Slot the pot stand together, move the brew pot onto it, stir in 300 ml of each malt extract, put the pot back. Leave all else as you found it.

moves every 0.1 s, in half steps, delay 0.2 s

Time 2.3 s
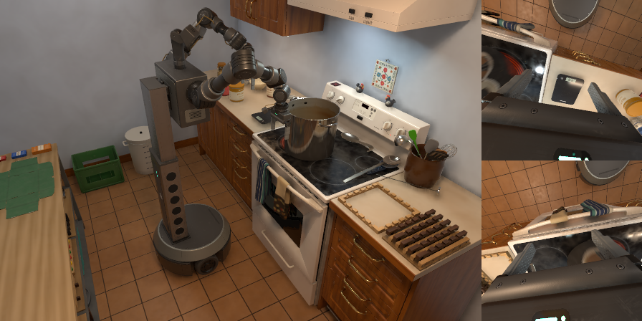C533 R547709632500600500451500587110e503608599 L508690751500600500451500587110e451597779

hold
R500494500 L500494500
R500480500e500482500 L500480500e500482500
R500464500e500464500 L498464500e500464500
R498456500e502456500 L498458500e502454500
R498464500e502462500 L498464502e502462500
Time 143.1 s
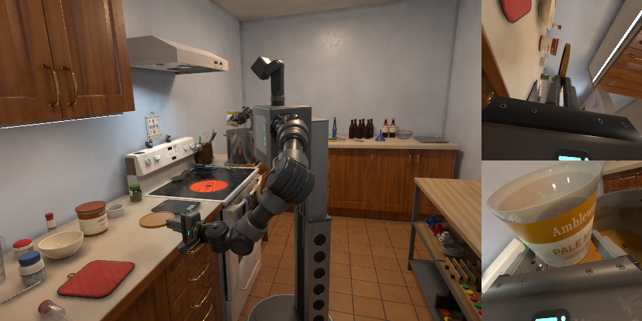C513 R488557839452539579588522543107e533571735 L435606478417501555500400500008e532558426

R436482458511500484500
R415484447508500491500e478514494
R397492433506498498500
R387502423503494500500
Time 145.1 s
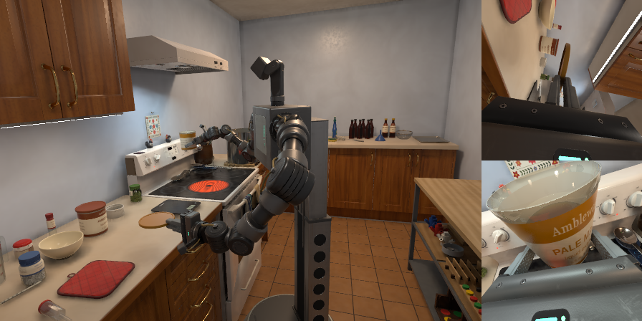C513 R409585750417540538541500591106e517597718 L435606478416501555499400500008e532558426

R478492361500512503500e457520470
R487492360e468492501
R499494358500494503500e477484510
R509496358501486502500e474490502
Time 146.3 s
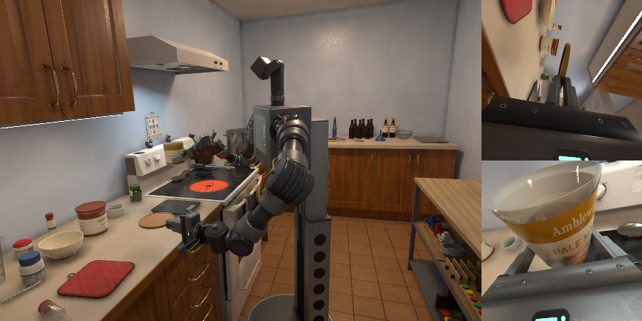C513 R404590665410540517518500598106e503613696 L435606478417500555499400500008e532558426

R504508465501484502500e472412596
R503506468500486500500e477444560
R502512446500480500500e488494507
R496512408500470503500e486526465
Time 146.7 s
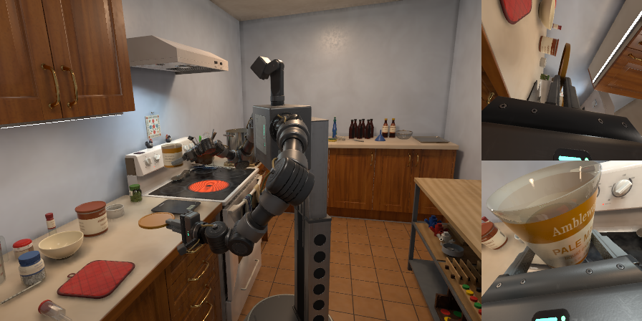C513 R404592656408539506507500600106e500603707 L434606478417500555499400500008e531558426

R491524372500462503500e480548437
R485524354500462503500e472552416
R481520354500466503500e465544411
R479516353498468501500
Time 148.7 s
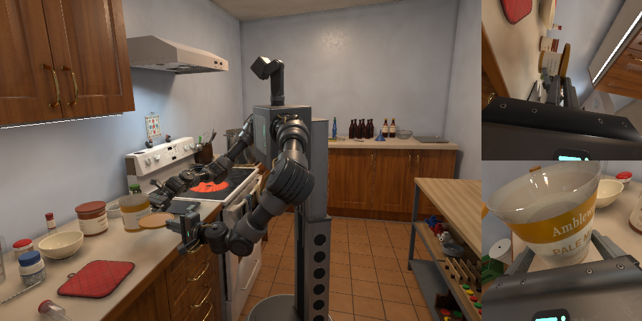C513 R393624522445540426420500559106e466604627 L434607477416501555499400500008e532558426

R509540486 L499498506
R504534499 L490498513
R504524499497500502500e501500494 L475500524
R501518502 L456504538
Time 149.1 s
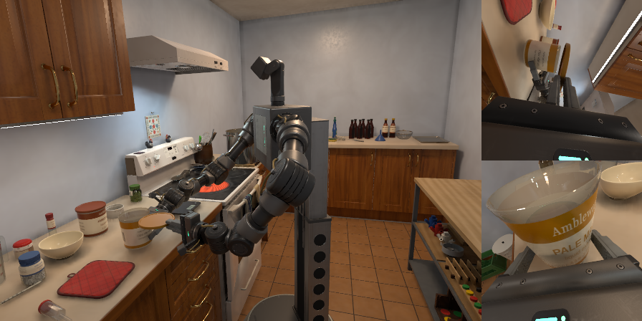C513 R396635512449540424417500555106e467602618 L434607477417500555500400500008e531558426

R500512503 L440506550
L426506561
L421506565
L426506561
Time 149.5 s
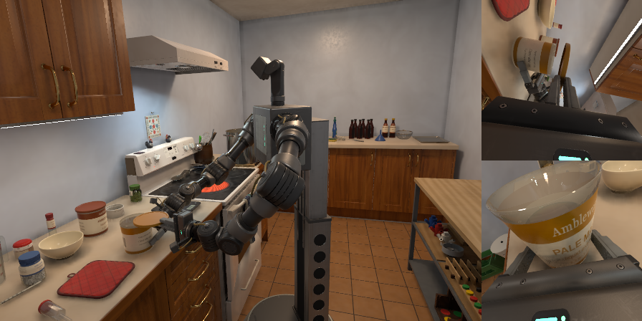C513 R396640512449539423417500555106e467601616 L426608484417500555500400500008e524561429

L437506553e434516535
L453504538e452510526
L472502523e470508517
L488500511
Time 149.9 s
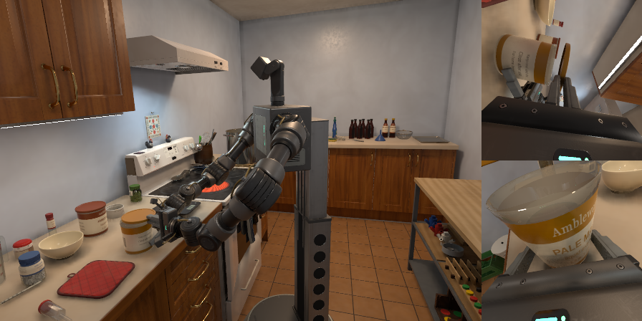C513 R396640512449538423417500555106e468602616 L411609497417500555500400500008e509567436

hold
hold
hold
hold
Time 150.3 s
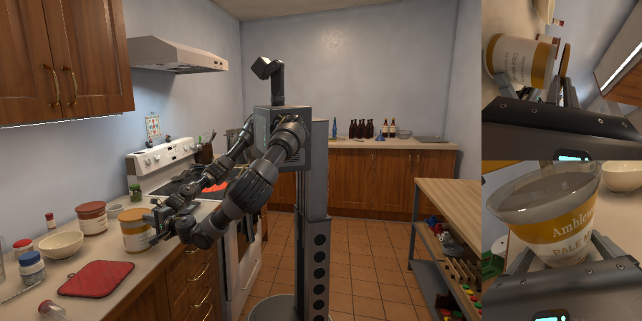C513 R396640512449538423417500555106e468602616 L407610500417500555500400500008e506567439

L501498502
L501496504
L502496506
hold
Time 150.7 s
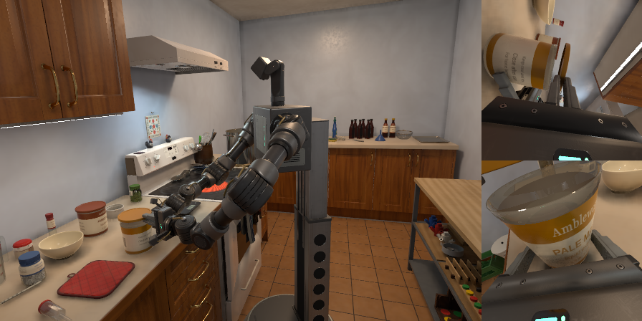C513 R396640512449538423417500555106e468602616 L407610500417500555500400500008e506567439

hold
L501500502
L499510506
L497518510
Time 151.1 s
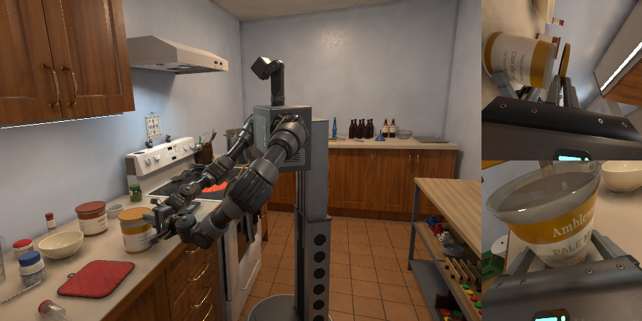C513 R396640512449538423417500555106e468602616 L407609501417500555500400500008e505567439

L494520512
L494516509
L495514504
L498512501
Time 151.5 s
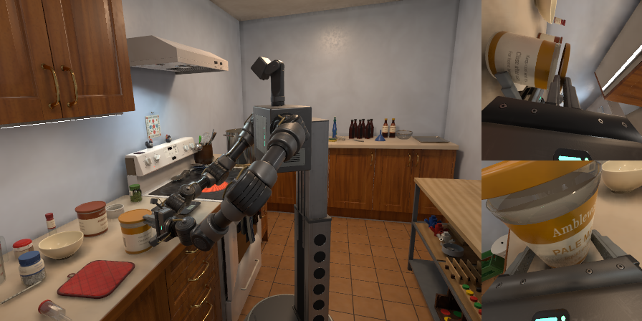C513 R396640512449538423417500556106e468602616 L406612502417500555500400500008e504570440

L500508503
R503500500 L500504503500500500524
hold
hold
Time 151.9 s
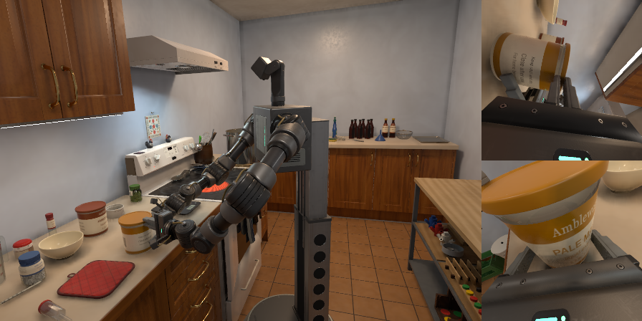C513 R396640512449538423417500556106e468602616 L406614502416500555500400499008e504572442

hold
hold
hold
L502498499
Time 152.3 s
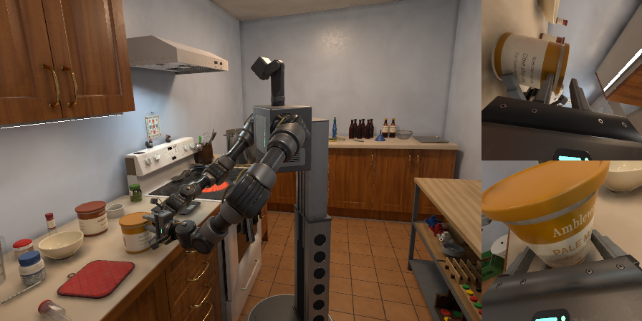C513 R396640512449539423417500556106e468602616 L406615503417500555500400500032e504572442

L510494493
L517488490500500500486
L511466494498500497500
L494448505496500491478
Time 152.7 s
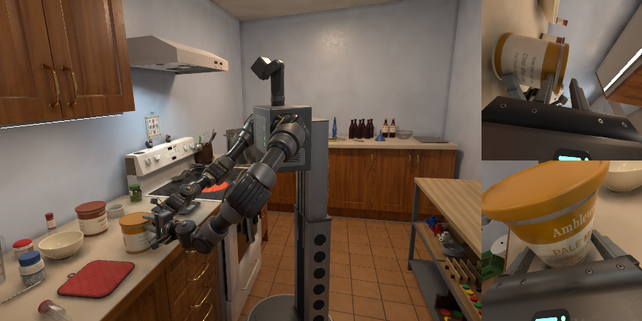C513 R396640512449539423417500556106e468602616 L407614502416500555500400500032e504571441

L465460524486500478500
L446488538478500464491e448422507
L438502541473502458500e433420521
L446506535474500462495e438432527
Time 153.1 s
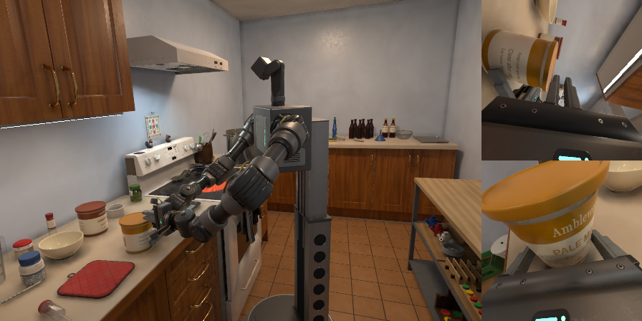C513 R396640512449539423417500556107e468602616 L407608502416505555495400502010e505563438

L462512523481500472500e452456526
L478518514488500481500e462474523
L491526504
L497526502
